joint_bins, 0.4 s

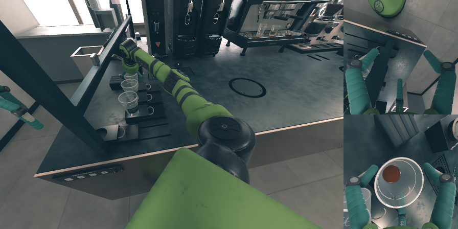R joints 75 43 -48 52 -132 78 -48, 679 -480 1019, 47 -22 -85, 61 -62 50, 102. L joints 130 9 -101 73 -51 97 -117, 450 -1 1204, 0 0 -100, 0 100 0, 102. Torso joints 732. Camera 94 -66 1399, 37 -56 -74, -83 -56 0

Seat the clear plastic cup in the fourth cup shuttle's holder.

133 143 131 166 134 157 142 255 128 128 128 128 128 128 128 255 128
